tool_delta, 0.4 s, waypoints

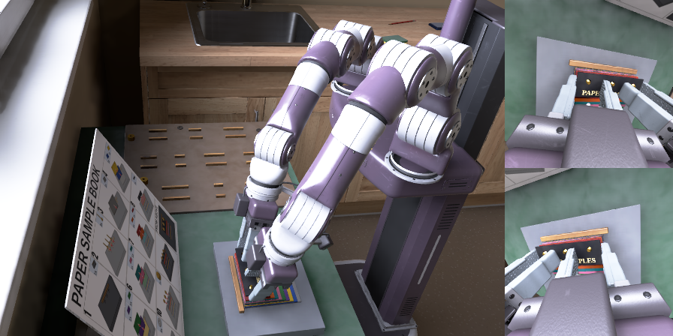R 47 680 660, -15 95 -27, -18 24 95, 39. L 63 682 575, -26 95 19, -19 -24 95, 39. Base. Camera 1555, 5 59 81, 100 -8 0

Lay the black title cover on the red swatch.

R499498504502500500498 L498502505498499500498 B500500500
